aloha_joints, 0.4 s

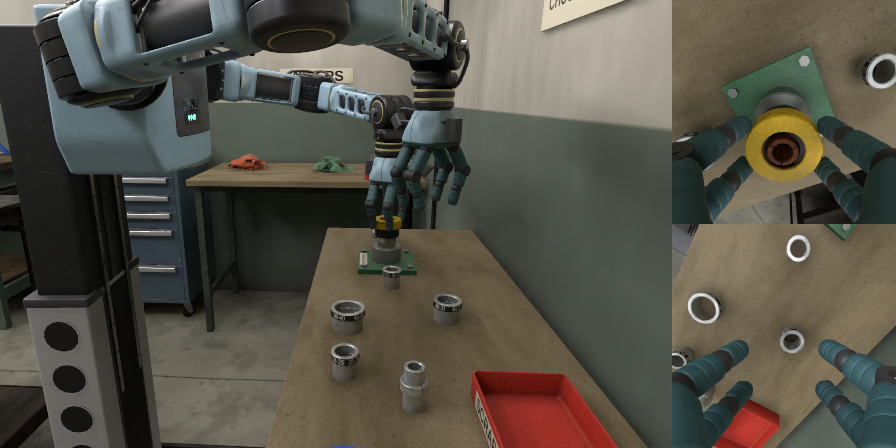R joints 103 31 -102 90 101 -85 27, 505 -112 200, 0 0 -100, 86 51 0, 52, tips 19 -34 131, 19 34 131, -19 34 131, -19 -34 131. L joints 83 35 -93 98 -97 84 -56, 473 113 103, 0 0 -100, -48 -88 0, 49, tips 19 33 131, 19 -32 131, -19 -32 131, -19 32 131. Torso joints 786. Base. Camera 345 -790 351, 2 96 -27, 100 -2 0
[1.442, 0.609, -1.623, 1.702, -1.693, 1.459, -0.970, 0.44, 0.019, 0.033, 0.131, 0.019, -0.032, 0.131, -0.019, -0.032, 0.131, -0.019, 0.032, 0.131, 1.793, 0.540, -1.776, 1.574, 1.756, -1.476, 0.471, 0.47, 0.019, -0.034, 0.131, 0.019, 0.034, 0.131, -0.019, 0.034, 0.131, -0.019, -0.034, 0.131, 0.786, 0.000, 0.000, 0.000]

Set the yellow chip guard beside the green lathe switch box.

[1.441, 0.608, -1.623, 1.700, -1.692, 1.459, -0.963, 0.25, 0.019, 0.019, 0.128, 0.019, -0.013, 0.126, -0.019, -0.013, 0.126, -0.019, 0.012, 0.126, 1.793, 0.540, -1.776, 1.574, 1.756, -1.476, 0.471, 0.47, 0.019, -0.035, 0.131, 0.019, 0.034, 0.131, -0.019, 0.034, 0.131, -0.019, -0.034, 0.131, 0.786, 0.000, 0.000, 0.000]
